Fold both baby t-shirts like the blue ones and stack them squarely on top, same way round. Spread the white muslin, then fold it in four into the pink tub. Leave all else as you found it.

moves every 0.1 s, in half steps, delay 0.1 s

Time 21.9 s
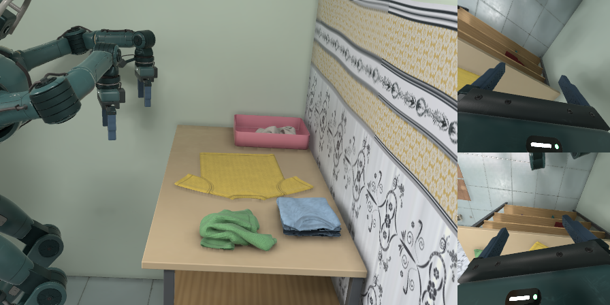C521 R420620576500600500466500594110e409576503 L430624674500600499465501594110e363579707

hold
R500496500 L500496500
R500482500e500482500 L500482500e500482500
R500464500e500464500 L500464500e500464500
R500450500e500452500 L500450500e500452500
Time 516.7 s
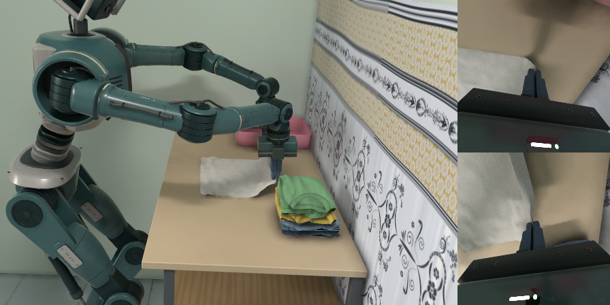C521 R541650582507599512600493501002e483591525 L539651644508600500600492501002e472581680

R468464498501500490500 L468464498503498489500
R467470499501500490500 L468472498503498489500
R466474498500500488500 L465476500503500489500
R461480498500500488500 L461478498504500488500
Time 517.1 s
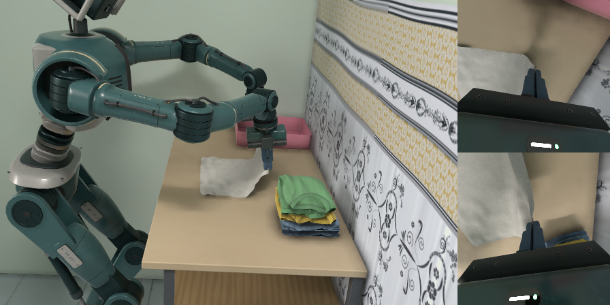C521 R534643582515598513599484501002e482587515 L532644643516599503599484501002e468576689

R457482498501500486500 L457480498505498485500
R454484498500500484500 L454484498505498485500e475478532
R451486497500500484500 L451486500505500485500e476480529
R451490497501500486500 L451490500505500485500e478486525
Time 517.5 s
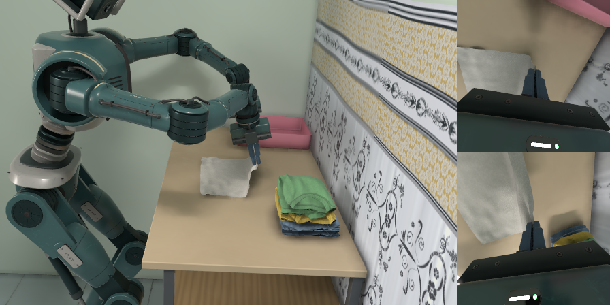C521 R525639581526596513596473501002e480586507 L523640643526596506596474501002e463572696

R451494497501500486500 L451494500505498485500
R452500499501500486500 L454498498505498485500
R454506498499500487500 L456504497505498485500
R456510497499500487500 L456512497505498485500
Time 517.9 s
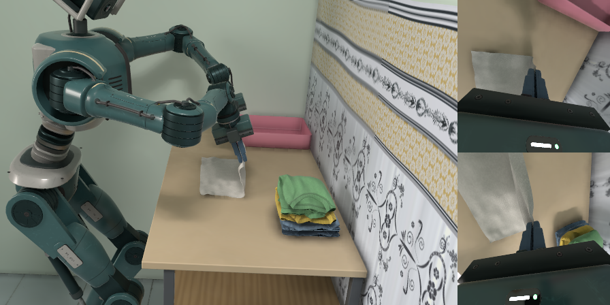C521 R515638581536592513593463501002e477585502 L513639642537593510593463501002e458570701

R458514497499500487500 L455518499506496487500
R458522497499500487500 L457522498506496487500
R458528497501500486500e495514496 L458526497506498487500
R458534497501500486500 L458532497505498485500
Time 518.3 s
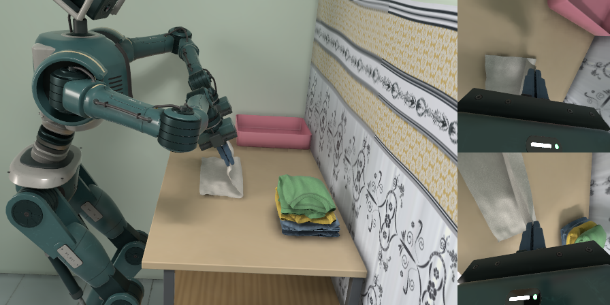C521 R506641580545588513589454501002e476587499 L504643642545588514589454501002e457572703

R461532498501500486500 L461532498505498485500
R477520500 L477520497504498491500e510510489
R491508501
R500502500
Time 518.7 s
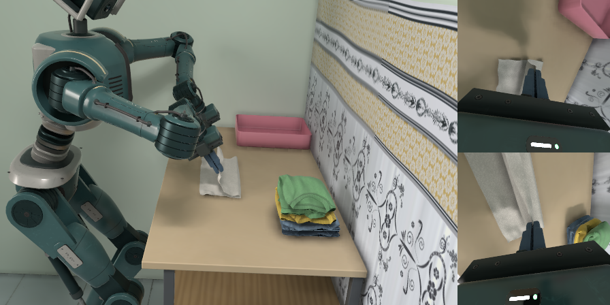C521 R500646580552584513585447501002e475591499 L497648641552583518585447501002e458576702

hold
R500500500499500498500
L500500500
hold
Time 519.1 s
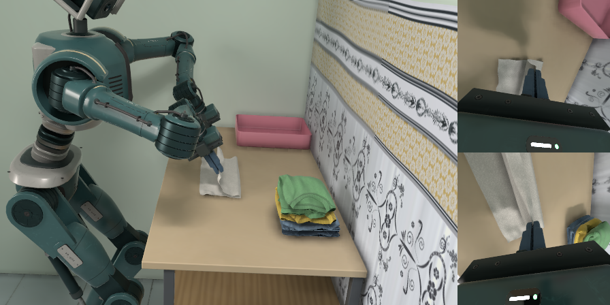C521 R500647580553584513585447501002e475591499 L497648641552584518585447501002e458576701

hold
L500498500
hold
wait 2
R487518498501500497500 L487518498501498497500
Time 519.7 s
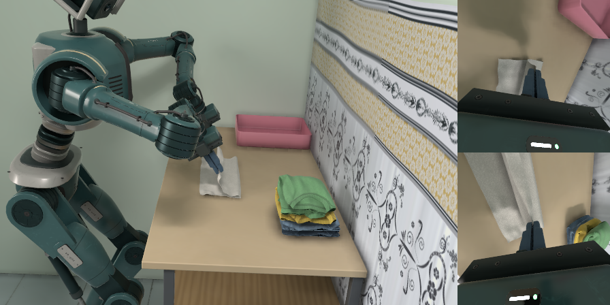C521 R500647580553584513585447501002e475591499 L497648641552584518585447501002e458576701

R473536498501500495500 L475536497503498493500
R467542497500500493500 L470544497505498492500
R470536497500500493500 L475536497503498493500
R477528497499500494500 L480526498503498493500
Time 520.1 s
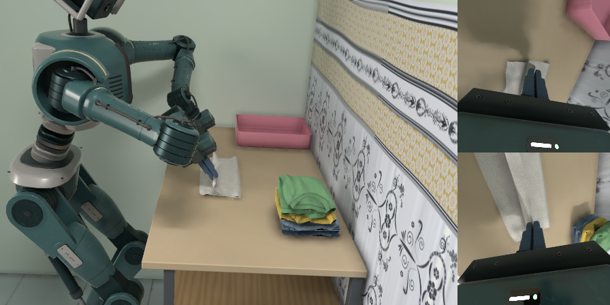C521 R495652580555582513583444501002e474596499 L493653641555581520583444501002e460580700

R484518500500500496510 L485518498503498493510
R490510499501500497507 L490510499502498496507
R495504499501500497510 L496504500502498499507
hold
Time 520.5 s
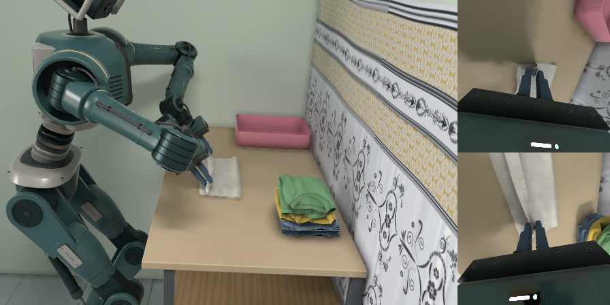C521 R491657579558580513581441500008e473600500 L490658641557579522581441501007e462585697

hold
hold
R500500500500500500508 L499500498500500500508
hold
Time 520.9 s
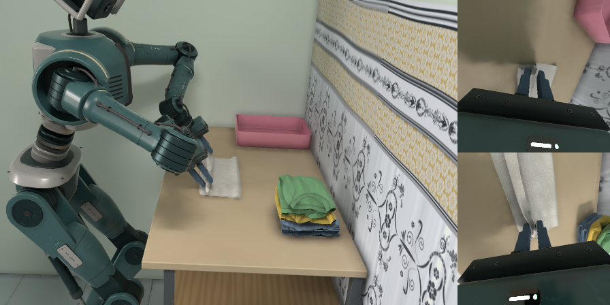C521 R491657579558580513581441501019e473600500 L490658641557579523581441501019e462585697

R498498501500500500508 L497498499500500500507
R497498499
R496498500 L496498500
R490494499499500503500 L488494500499500503500
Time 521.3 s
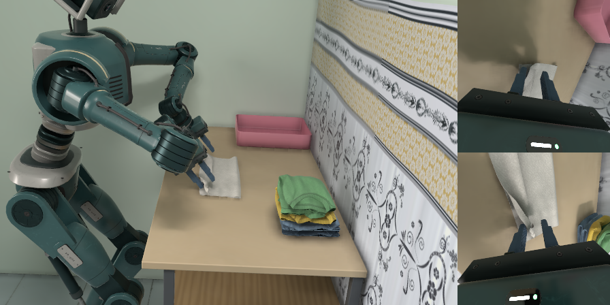C521 R491657579558580513581441501030e474600500 L489657640557579523581441501030e462585697

R480486498500500507500 L481486500500500507500
R477478497500500507500 L478478499500500507500
R480472498500500507500 L478472499501500509500
R487468501500500512500 L487468498498502513500e495470508
